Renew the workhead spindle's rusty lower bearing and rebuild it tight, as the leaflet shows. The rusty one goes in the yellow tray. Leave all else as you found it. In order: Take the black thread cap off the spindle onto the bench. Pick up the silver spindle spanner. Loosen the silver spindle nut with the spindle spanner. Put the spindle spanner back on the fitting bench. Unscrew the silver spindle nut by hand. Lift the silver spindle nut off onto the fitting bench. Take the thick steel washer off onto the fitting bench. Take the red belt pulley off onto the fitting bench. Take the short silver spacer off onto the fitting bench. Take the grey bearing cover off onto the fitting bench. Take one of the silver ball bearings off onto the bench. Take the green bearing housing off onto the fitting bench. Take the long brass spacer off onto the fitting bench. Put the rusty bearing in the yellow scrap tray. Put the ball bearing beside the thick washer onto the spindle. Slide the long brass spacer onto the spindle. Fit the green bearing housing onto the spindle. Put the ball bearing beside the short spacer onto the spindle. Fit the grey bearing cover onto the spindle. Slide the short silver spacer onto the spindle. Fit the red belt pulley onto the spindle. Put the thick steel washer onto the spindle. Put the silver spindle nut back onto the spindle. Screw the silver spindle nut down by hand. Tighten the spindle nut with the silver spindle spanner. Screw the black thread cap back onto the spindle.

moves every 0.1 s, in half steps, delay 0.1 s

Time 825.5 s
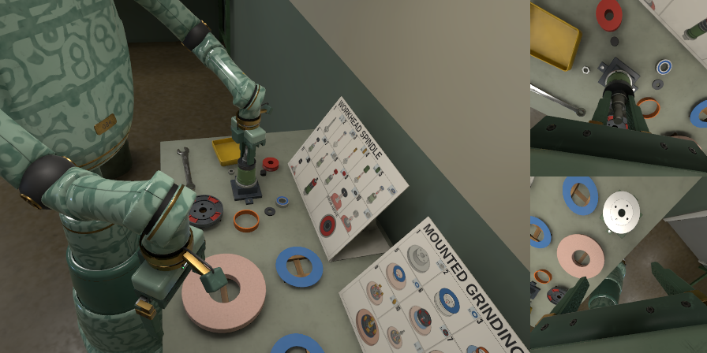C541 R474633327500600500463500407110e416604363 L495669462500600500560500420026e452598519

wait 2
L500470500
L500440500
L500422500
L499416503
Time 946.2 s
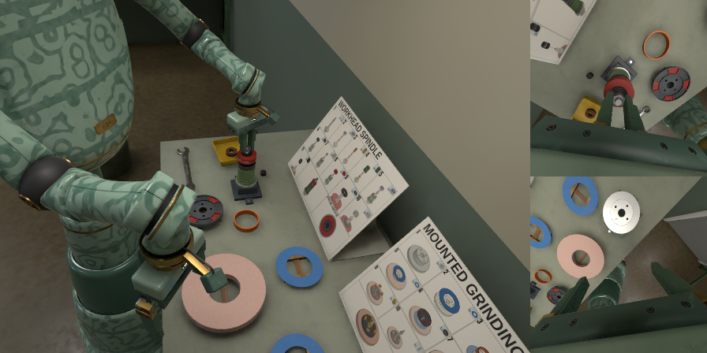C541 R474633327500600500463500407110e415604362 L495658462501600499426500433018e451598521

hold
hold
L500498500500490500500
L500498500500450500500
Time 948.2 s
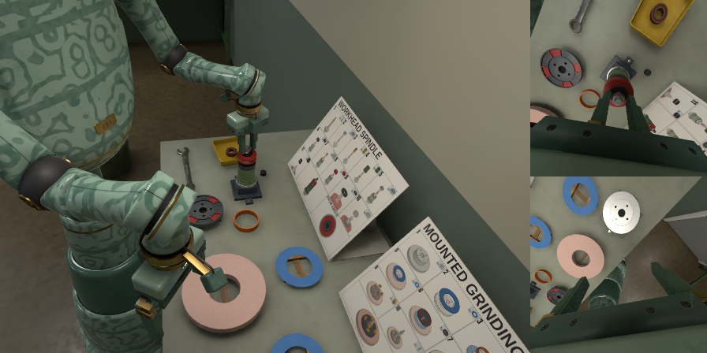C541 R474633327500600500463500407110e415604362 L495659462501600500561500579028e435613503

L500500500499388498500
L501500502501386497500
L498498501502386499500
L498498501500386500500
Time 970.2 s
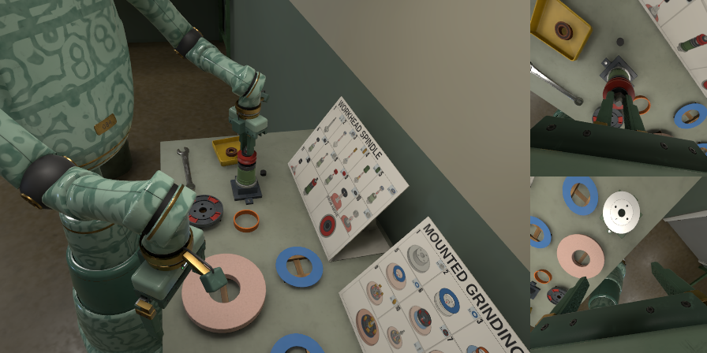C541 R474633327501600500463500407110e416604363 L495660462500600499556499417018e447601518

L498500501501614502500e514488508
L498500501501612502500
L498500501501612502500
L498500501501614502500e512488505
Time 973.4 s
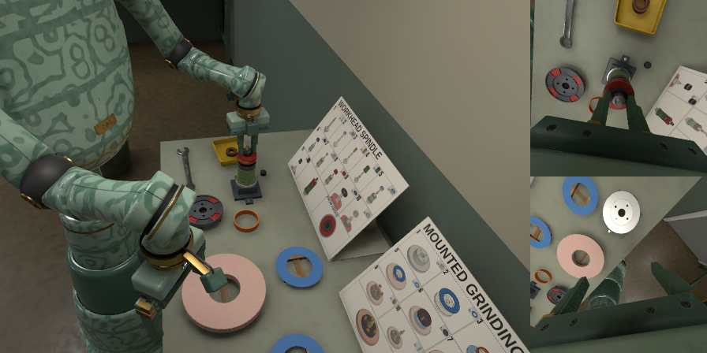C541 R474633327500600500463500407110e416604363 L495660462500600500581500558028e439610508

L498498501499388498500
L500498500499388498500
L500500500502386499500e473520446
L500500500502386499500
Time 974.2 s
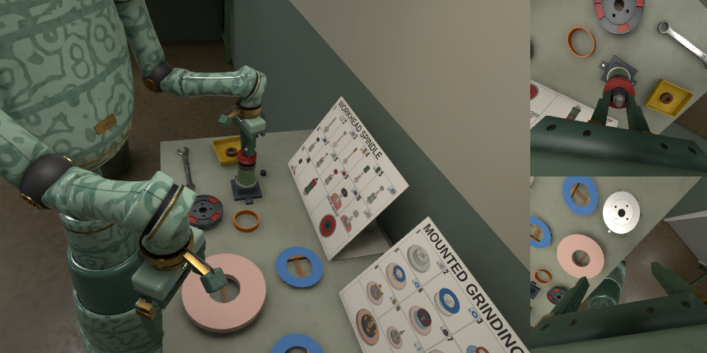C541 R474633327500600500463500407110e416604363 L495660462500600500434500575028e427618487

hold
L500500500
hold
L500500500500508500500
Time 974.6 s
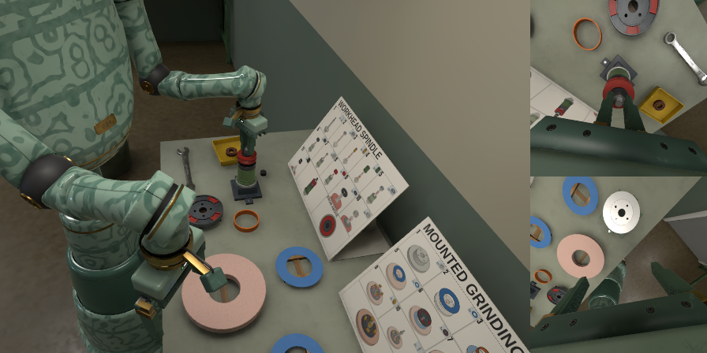C541 R474633327501600500463500407110e416604363 L495660462500600500431500572018e427618486

L500500500500548500500
L500500500500590500500
L500500500501606502500
L500500500501608502500
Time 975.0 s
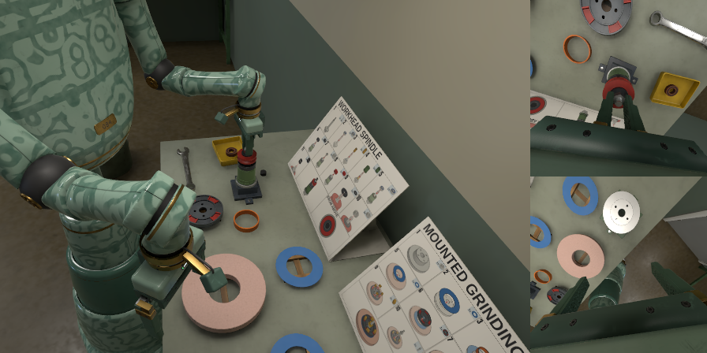C541 R474633327501600500463500407110e416604363 L495660462500600500481500598018e431616496

L500500500501610502500
L498502501501610502500
L498502501501608502500
L498502501501608502500
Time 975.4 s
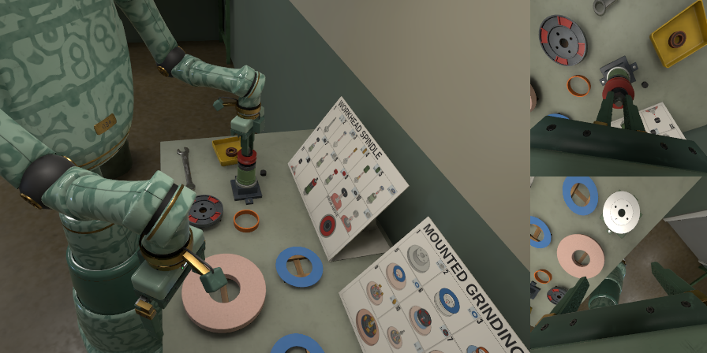C541 R474633327501600500463500407110e416604363 L495660462501600499560500580018e437611507

L498502501501610502500e522482526
L498502501501610502500
L498502501503608501500
L498502501503608501500e520482518
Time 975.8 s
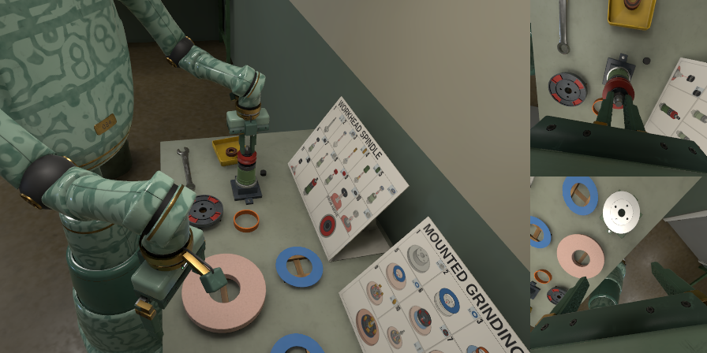C541 R474633327501600500463500407110e416604363 L495660462501600499600499508018e442606513

L498502501501610502500
L498502501501610502500
L498502501501610502500e516486512
L498502501501610502500
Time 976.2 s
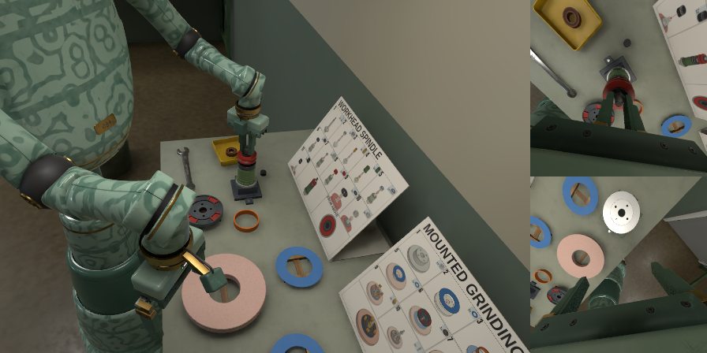C541 R474633327501600500463500407110e416604363 L495660462500600499572499431018e446603517

L498502501501608502500
L498502501501608502500e514488508
L498502501501610502500
L498502501501610502500
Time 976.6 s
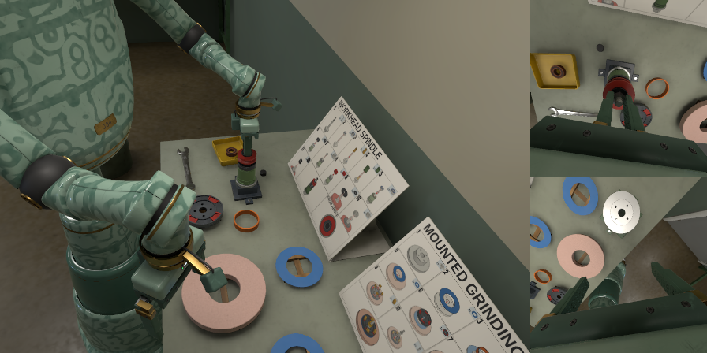C541 R474633327500600500463500407110e416604363 L495660462500600499496499400018e450599520

L498502501501610502500e512490505
L500502500501610502500
L498502501501610502500
L498502501501602502500
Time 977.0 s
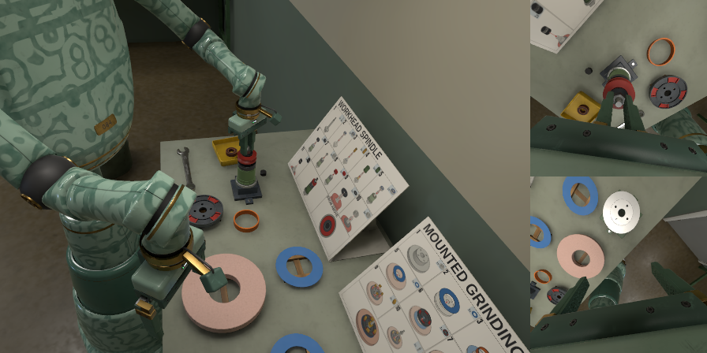C541 R474633327501600500463500407110e416604363 L495660462500600500423500436018e453596521

L500502500501564502500
L499502498
hold
hold
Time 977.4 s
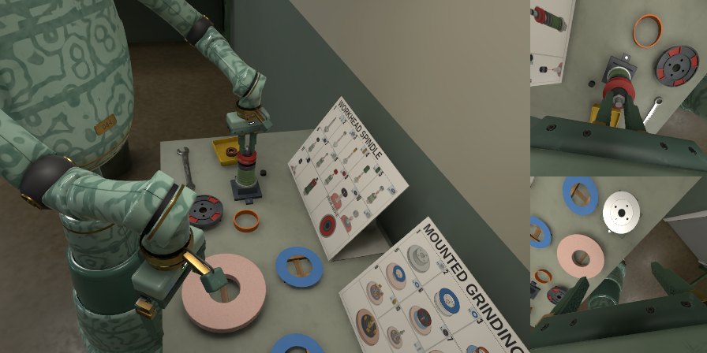C541 R474633327500600500463500407110e416604363 L495660463500600500409500460020e454595522

L499502498500502500514
hold
hold
hold
L500484500e497500502
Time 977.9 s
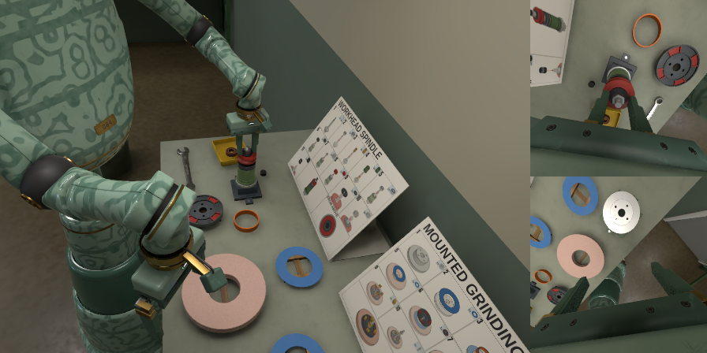C541 R474633327500600500463500407110e416604363 L495661462500600501408500460034e454595521

L500460500
L494442501500500500530
L483436507
L458448520500502500500
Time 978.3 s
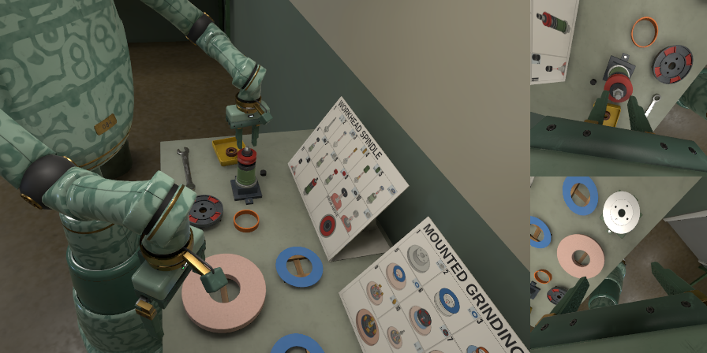C541 R474633327500600500463500407110e416604363 L494651463500600500408500461060e455591525

L428472535500504500500
L408494544499506503500e457464562
L400504546499506503500e452460560
L400510546500506500500e454454557
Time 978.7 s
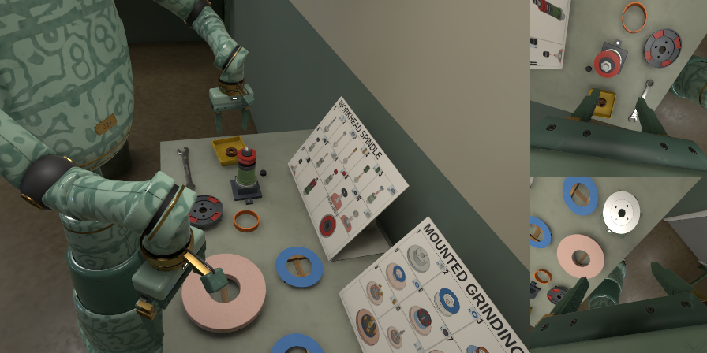C541 R474633327500600500463500407110e416604363 L478646471500600500407500464064e447582539

L402520545501508502500
L407532542499506503500
L412546539498506501500
L422562536500506500500
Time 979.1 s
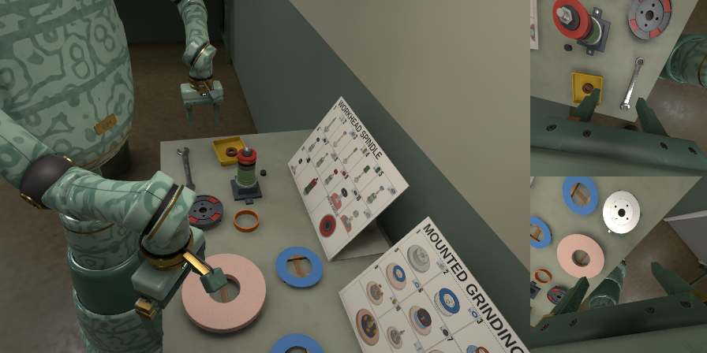C541 R474633327500600500463500407110e416604363 L457652480500600500405500468064e439573548

L436578530501504502500
L453588523e455536494
L470590515500502500500
L482580508
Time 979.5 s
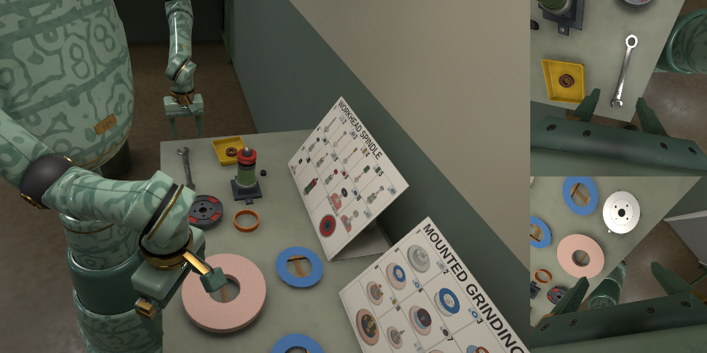C541 R474633327501600500463500407110e416604363 L444671487499600500404499471064e430580547

L492560502
L498536501
L500514500
hold
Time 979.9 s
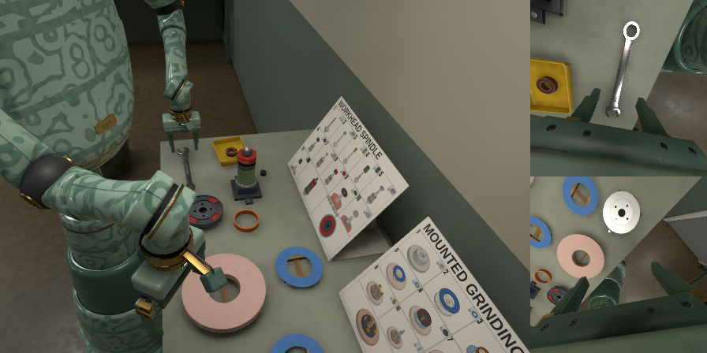C541 R474633327500600500463500407110e416604363 L443682487500600500404500472064e427585544

hold
hold
hold
L504522486500498500470
L508544477
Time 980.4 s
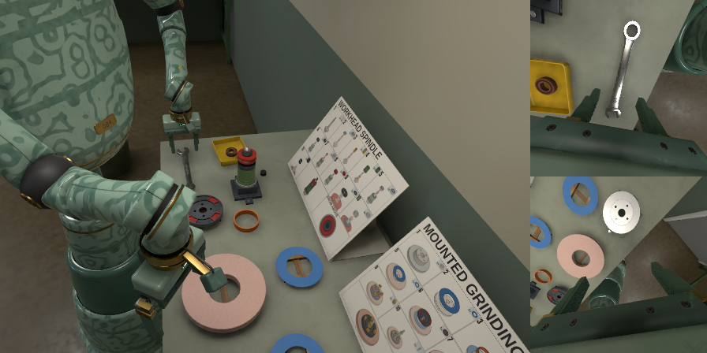C541 R474633327501600500463500407110e416604363 L443684486500600500404500471053e427587543

L506550478499498498500
L503548482499498498500
L501546490500498500500e507526475
L501540497e511518482
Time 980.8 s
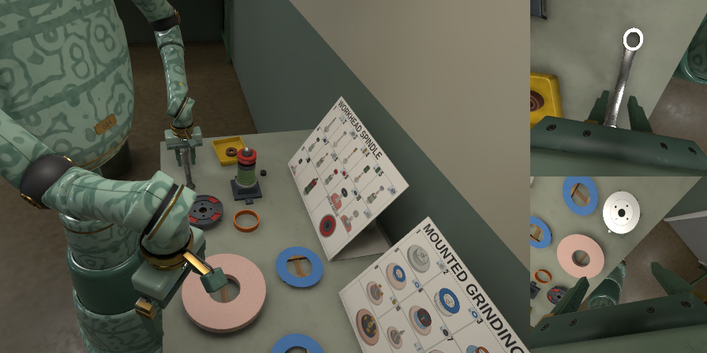C541 R474633327501600500463500407110e416604363 L444695482500600500405500470034e426595536

L501530502e506512487
L500520500e507506492
L500510500
hold
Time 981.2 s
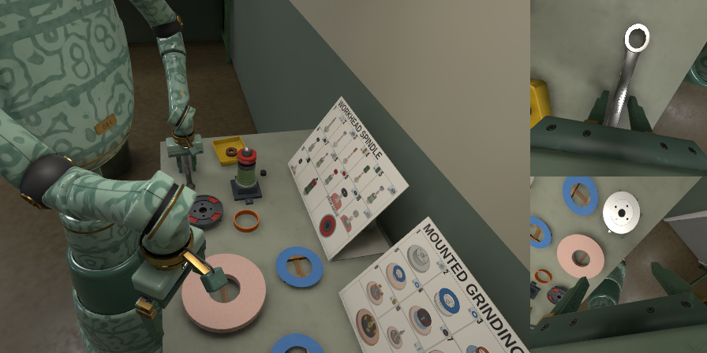C541 R474633327501600500463500407110e416604363 L444700482500600500405500469034e427597534

L500502500
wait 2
L500500500
L500498500500500500466
hold
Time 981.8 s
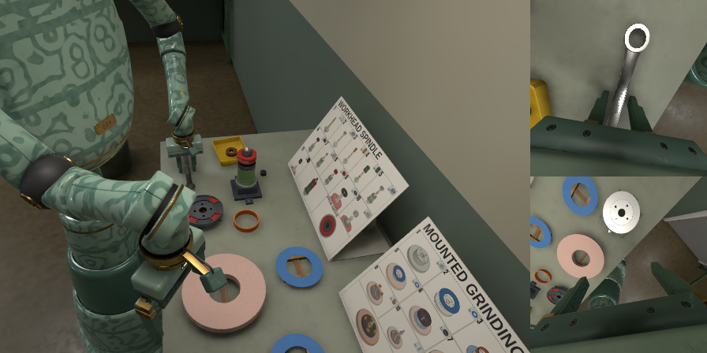C541 R474633327500600500463500407110e416604363 L444700482500600500405500470019e427597534

L500498500
hold
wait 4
L500496500
hold
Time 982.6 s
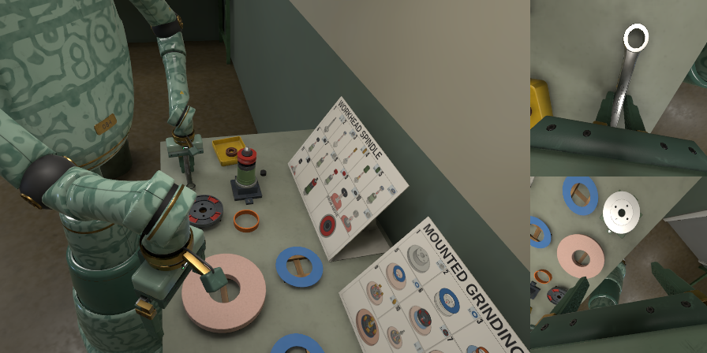C541 R474633327500600500463500407110e416604363 L444700482500600500405500470019e427597534

hold
hold
L500468500
L500434500
L503408498500498500500
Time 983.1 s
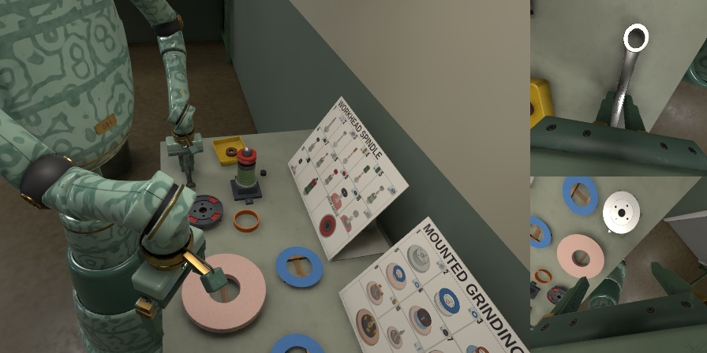C541 R474633327500600500463500407110e416604363 L444695482500600500405500469019e429593538

L509394495500494500500
L518388492501490502500
L527388487501484502500e529454522
L540394481500478500500e530464512
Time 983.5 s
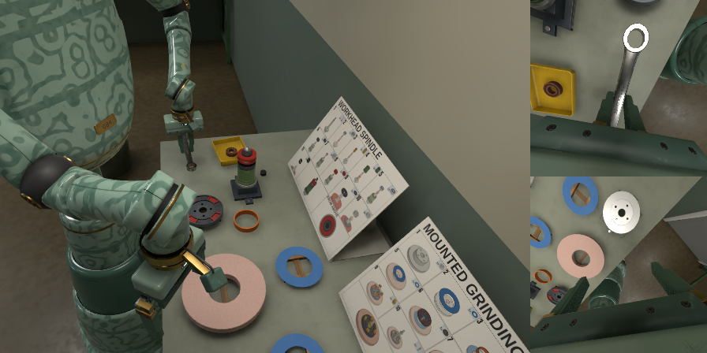C541 R474633327500600500463500407110e416604363 L448672481500600500407500464019e435581544

L553402476500472500500e536476502
L569414472500462500500
L582428466502456499500
L593444460502450499500
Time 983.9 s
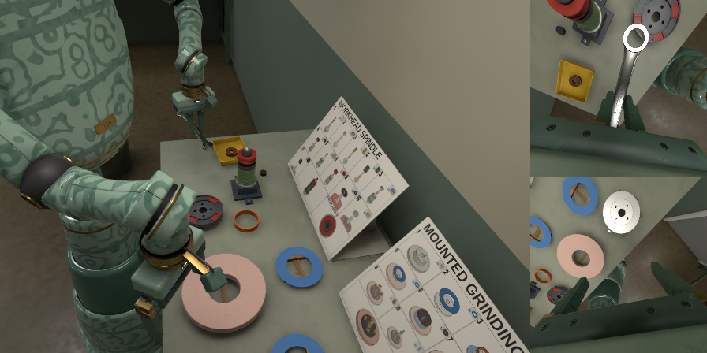C541 R474633327501600500463500407110e416604363 L460651476500600500419500441019e443579543

L600460458500444500500
L604476456499442498500
L606486455501442497500
L606494455501442497500e548536428
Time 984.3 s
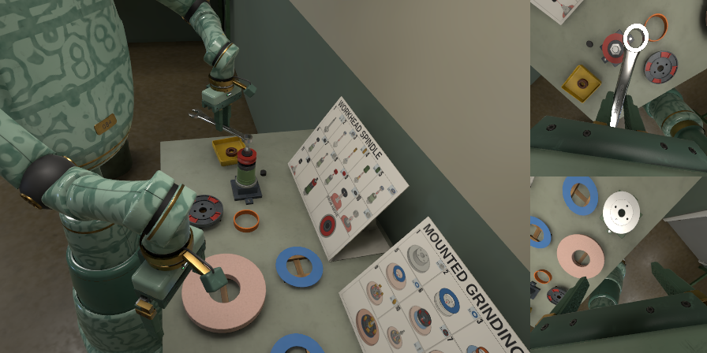C541 R474633327501600500463500407110e416604363 L483644466500600500451500413019e454587530

L607498457501442497500e546530425
L607498457501440497500e547522422
L607498457501440497500
L605498458501442497500
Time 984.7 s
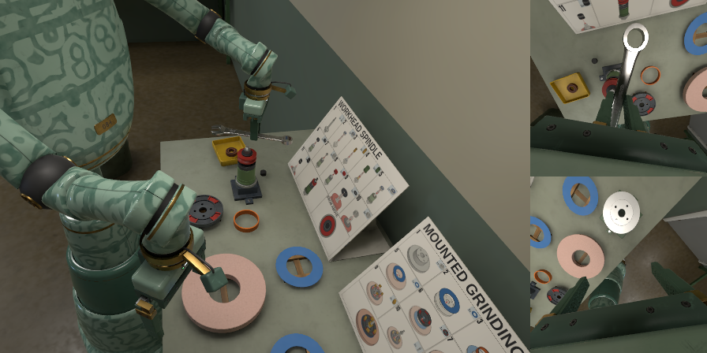C541 R474633327501600500463500407110e416604363 L506643456499600500495500400019e465592512

L600498458500446496500
L582500466500456496500
L559500478501468497500
L529498490501482497500
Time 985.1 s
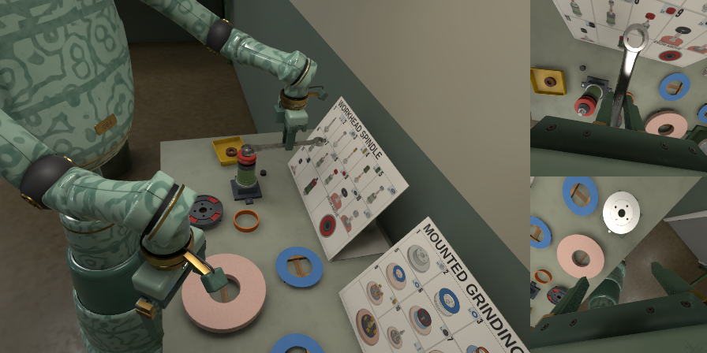C541 R474633327500600500463500407110e416604363 L526643448499600500531500405019e474590496

L508498498
hold
hold
L498500501
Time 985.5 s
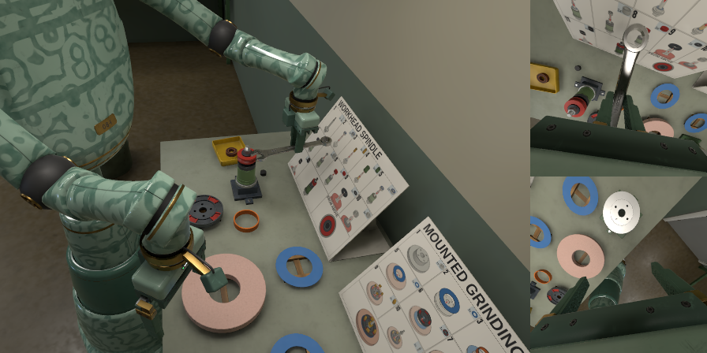C541 R474633327500600500463500407110e416604363 L529643447500600500536500407019e474590495

hold
hold
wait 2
L498522501498538501500
L496544500498576501500
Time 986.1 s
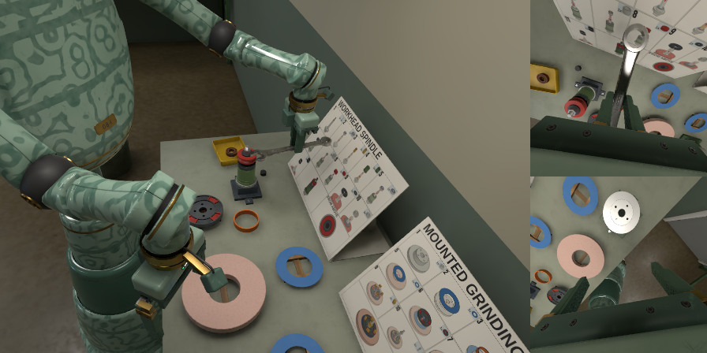C541 R474633327500600500463500407110e416604363 L529645447500600500525500403019e474590495

L496552500498588501500
L496552500498590501500
L491546501500576500500
L484536500500554500500
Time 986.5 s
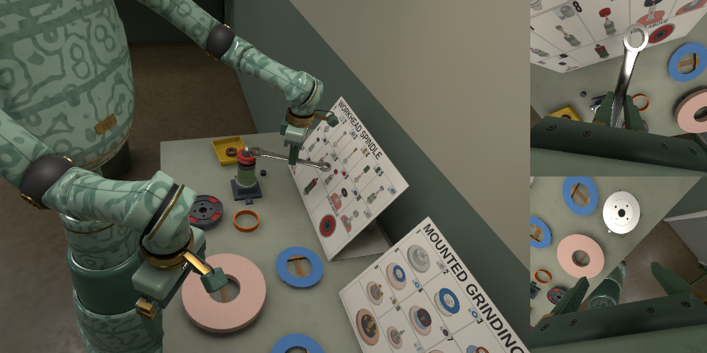C541 R474633327500600500463500407110e416604363 L528657447499600500462500408019e473592494

L479520500500530500500
L478506501
L487500510500496500500
L497498515500490500500
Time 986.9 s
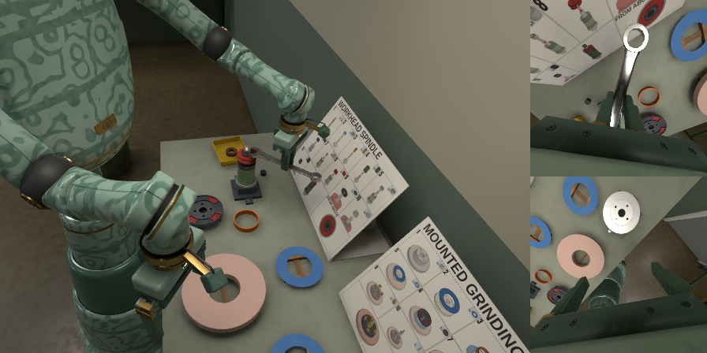C541 R474633327500600500463500407110e416604363 L524659448500600500451500413019e470594496

L502498515498486501500
L503498517500484500500
L501498522500480500500
L501500525500476500500
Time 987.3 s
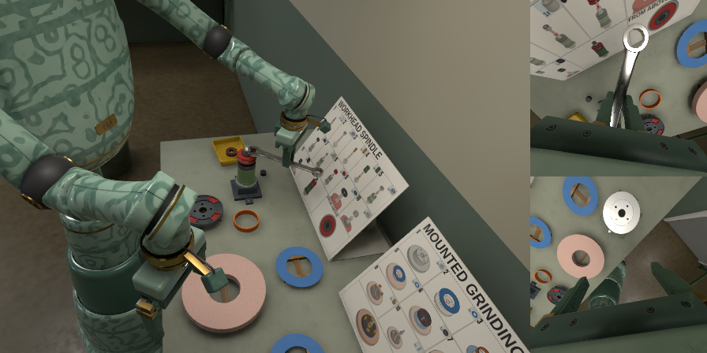C541 R474633327500600500463500407110e416604363 L525659452500600499461499408019e470593499

L499500526501474502500
L497498527501474502500
L494498526500474500500
L492498523500476500500
